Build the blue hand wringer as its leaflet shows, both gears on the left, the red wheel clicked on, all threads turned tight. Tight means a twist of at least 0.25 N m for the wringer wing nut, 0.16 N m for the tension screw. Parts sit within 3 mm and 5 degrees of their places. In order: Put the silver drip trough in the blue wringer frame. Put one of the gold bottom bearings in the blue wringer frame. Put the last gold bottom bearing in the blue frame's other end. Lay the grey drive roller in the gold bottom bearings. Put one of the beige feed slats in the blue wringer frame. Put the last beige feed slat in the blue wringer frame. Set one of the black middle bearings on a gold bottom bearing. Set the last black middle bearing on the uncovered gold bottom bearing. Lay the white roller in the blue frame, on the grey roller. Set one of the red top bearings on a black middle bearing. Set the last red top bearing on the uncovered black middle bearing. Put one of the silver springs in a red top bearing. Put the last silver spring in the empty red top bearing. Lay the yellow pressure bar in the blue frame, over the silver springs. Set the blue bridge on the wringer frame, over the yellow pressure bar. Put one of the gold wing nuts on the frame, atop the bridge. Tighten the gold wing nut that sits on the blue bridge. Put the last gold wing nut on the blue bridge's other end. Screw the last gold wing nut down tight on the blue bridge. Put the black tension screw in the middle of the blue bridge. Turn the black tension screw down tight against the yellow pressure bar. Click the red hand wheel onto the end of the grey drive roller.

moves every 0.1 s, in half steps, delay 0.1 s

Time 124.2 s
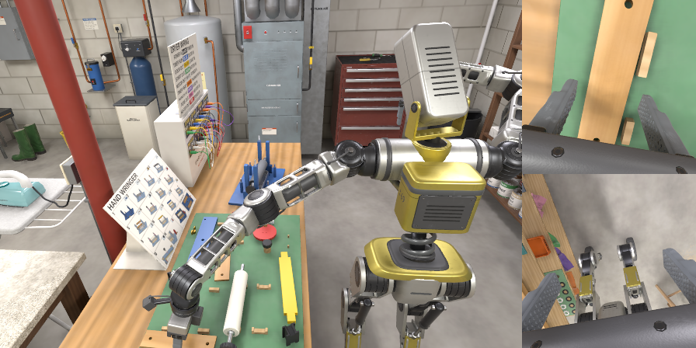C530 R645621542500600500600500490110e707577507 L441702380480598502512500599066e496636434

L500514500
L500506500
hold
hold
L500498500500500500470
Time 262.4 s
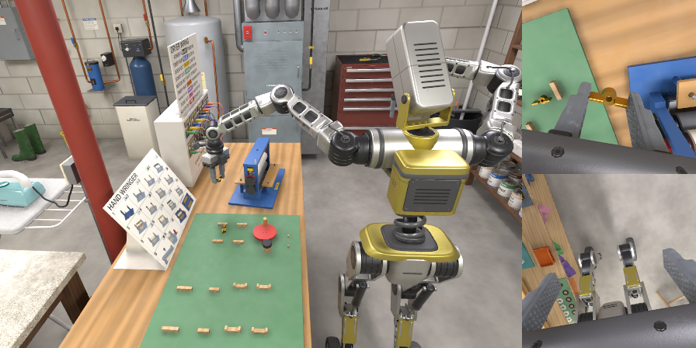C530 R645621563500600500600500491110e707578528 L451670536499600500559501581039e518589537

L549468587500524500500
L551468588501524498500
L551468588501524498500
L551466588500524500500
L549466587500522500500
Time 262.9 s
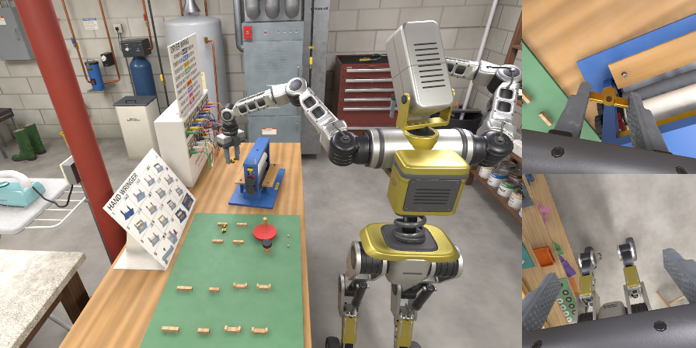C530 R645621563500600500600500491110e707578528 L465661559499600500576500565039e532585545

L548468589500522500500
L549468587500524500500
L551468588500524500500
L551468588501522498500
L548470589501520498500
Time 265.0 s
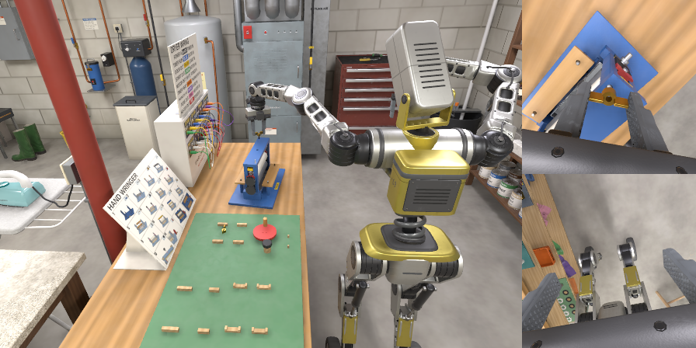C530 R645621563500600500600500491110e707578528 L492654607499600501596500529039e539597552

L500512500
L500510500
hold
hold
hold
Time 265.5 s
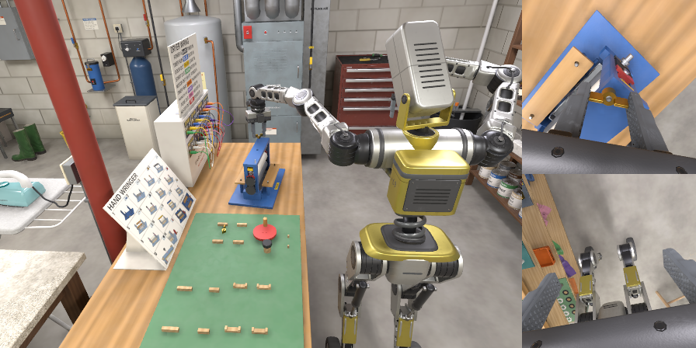C530 R645621563500600500600500491110e707578528 L492656607499600501596500529039e540598552

L500498500500544500500
L500498500500590500500
L500498500499606502500
L500498500499606502500e494488495
L499498502499608502500
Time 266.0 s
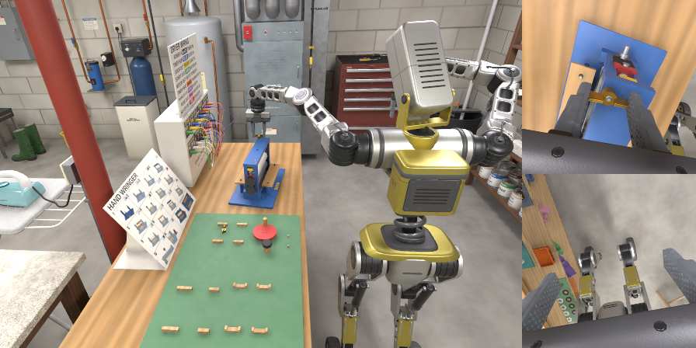C530 R645621563500600500600500491110e707578528 L492656607500600501597501478039e540597552

L497498501499600502520
L497498501501564503500
hold
hold
L504500502
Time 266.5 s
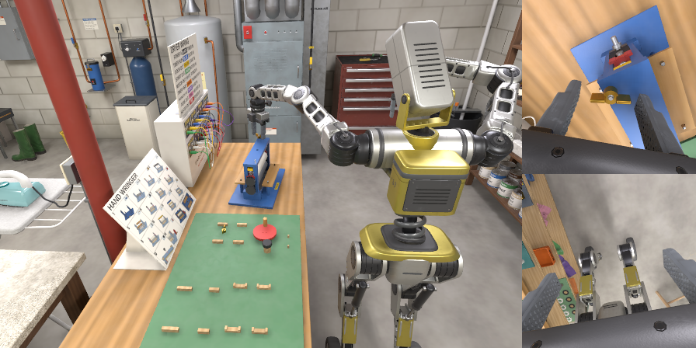C530 R645621563500600500600500491110e707578528 L492656607499600502561502421059e539595551

L510494512
L515490524
L506492528
L496498521
L493500510
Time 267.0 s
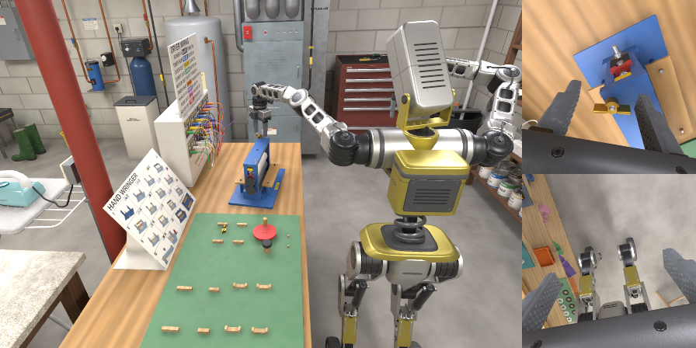C530 R645621563500600500600500491110e707578528 L494654612499600501562502421059e533602550

Le465530489
hold
L498500499500500500500
hold
hold
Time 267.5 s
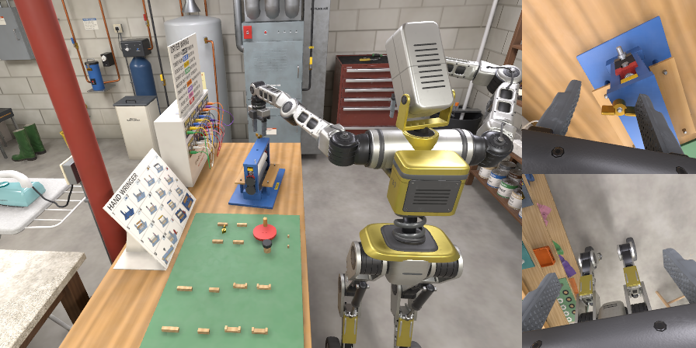C530 R645621563500600500600500491110e707578528 L493654613499600501562502421059e528606549

L489500487500490500500
L477500475500480500500
L470500466500474500500e525462504
L467500469500474500500
L472500485500480500500
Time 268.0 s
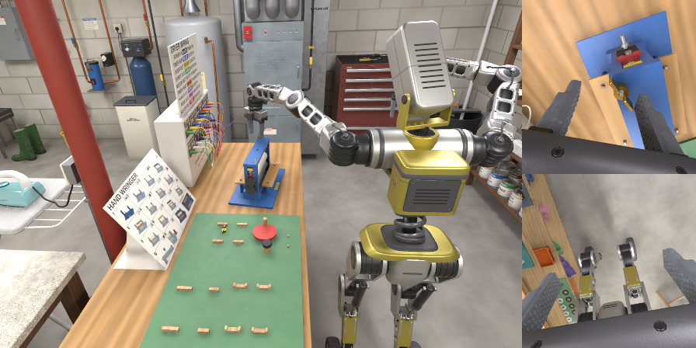C530 R645620563500600500600500491110e707578528 L488654607499600501574501433059e533598550

L476500499500484500500
L477500506500486500500
L482500504502488501500e431560468
L489502499e453540478
hold
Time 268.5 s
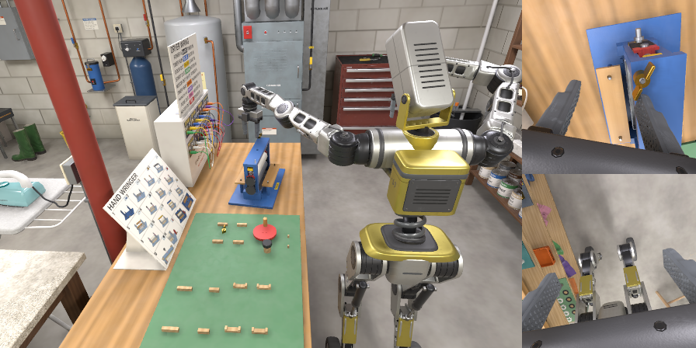C530 R645621563500600500600500491110e707578528 L483654606499600501581501442059e522607545

L500500500500500500500
hold
hold
L502500501500500500463
hold
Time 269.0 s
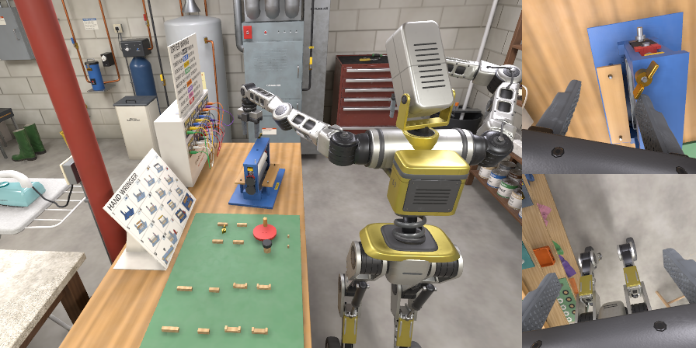C530 R645621563500600500600500491110e707578528 L483654606499600501582502442059e520609544

hold
hold
L498500499
hold
hold
hold
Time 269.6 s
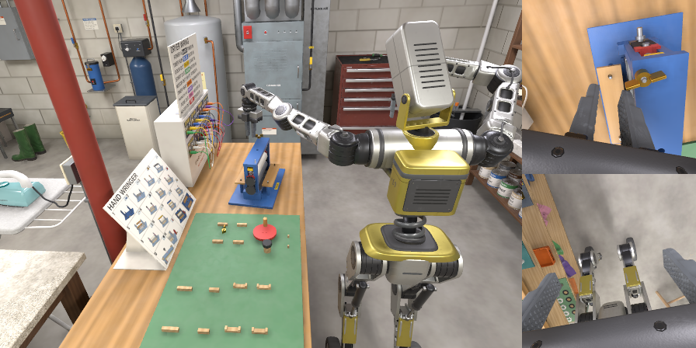C530 R645621563500600500600500491110e707578528 L483654606499600501582502442022e520609544

L506502505500502500500e524482515
L516504504500506500500e565454536
L522502500500508500500e575456534
L527502500500510500500
L522504500500508500500
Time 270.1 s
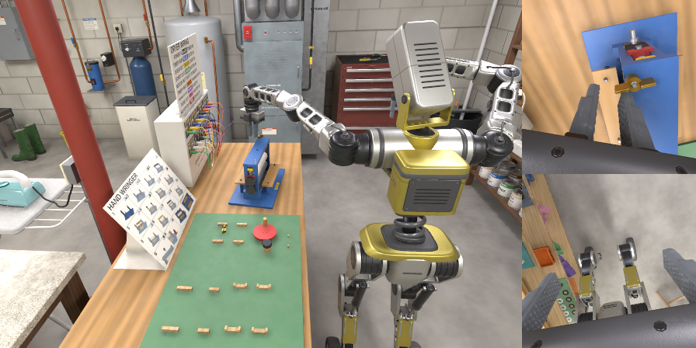C530 R645621563500600500600500491110e707578528 L486655607499600501579502439022e530602549

L525506504500508500500
L533504506501510498500
L538506509500510496500
L536506512500520496500
L529504518502538496500
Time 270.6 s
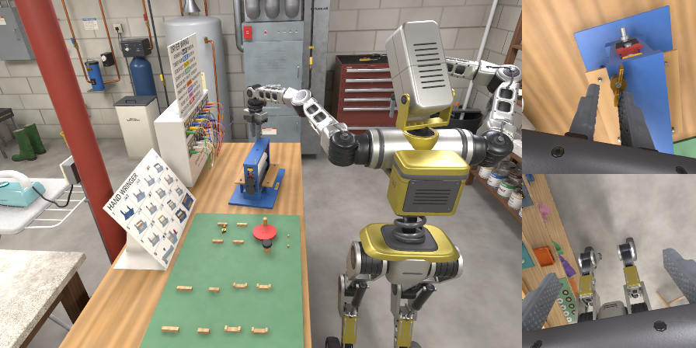C530 R645620562500600500600500491110e707578528 L492656607499600501571501430022e540598552

L504504502500558500500
L497500496500578500500
L498500499500588500500
L502500501497592501500
L500500500499588502500
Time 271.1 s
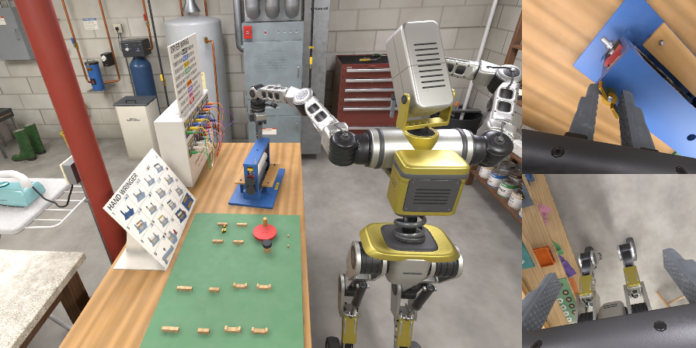C530 R645621563500600500600500491110e707578528 L493656607499600501517501402022e540597552

L500500500500578500500
L499500502500566500500
L499500502499552502500
L499500502500536500500
hold
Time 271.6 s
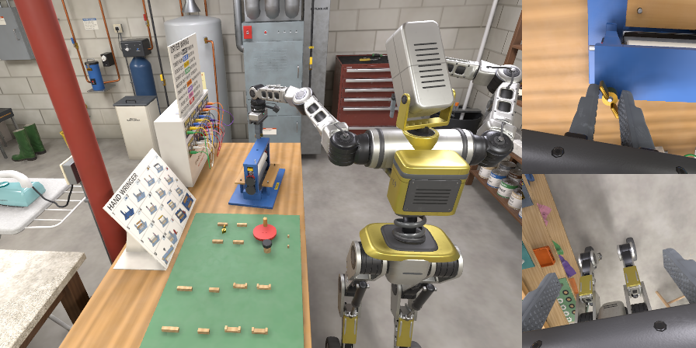C530 R645621563500600500600500491110e707578528 L493656607499600501455501411022e540597552

L499500502500504500500
hold
hold
L499500502500500500537
hold
hold
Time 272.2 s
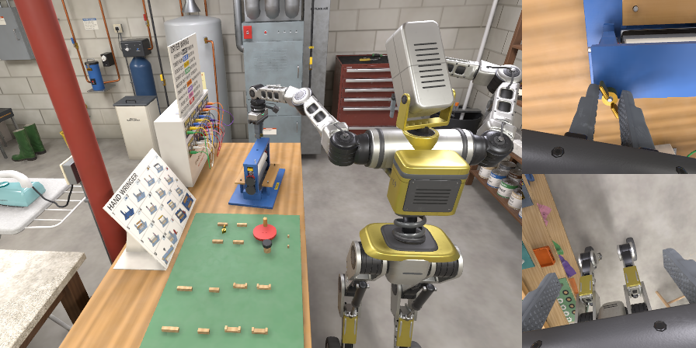C530 R645621563500600500600500491110e707578528 L493656607500600501452501412028e539597552

hold
L499500497502478501500
L498500499502438501500
L500498500500408500500
L502500501501396498500
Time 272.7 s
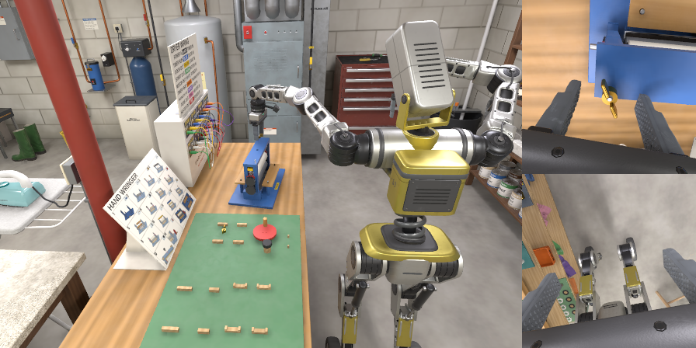C530 R645621563500600500600500491110e707578528 L492656607499600502472501404059e540597552

L500502500501394498500
L500500500501394498500
L500500500501396498500
L502500501500396500500
L502500501502394501500
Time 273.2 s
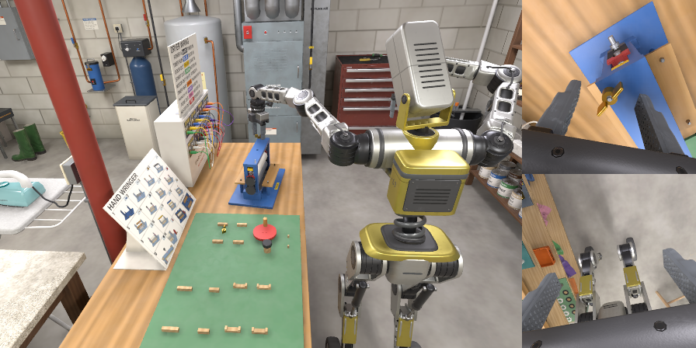C530 R645621563500600500600500491110e707578528 L492656607500600501571501429059e541599553

L500500500503394499500
L498500499501396498500
L498500499501396498500
L500500500501394498500
L502500501500394500500
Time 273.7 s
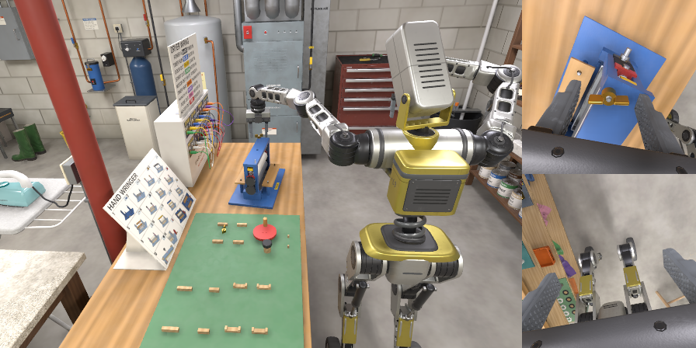C530 R645621563500600500600500491110e707578528 L492656607500600501600500510059e541600553

L500500500500394500500
L500500500503394499500
L500500500503414499500
L500500500500456500500
hold
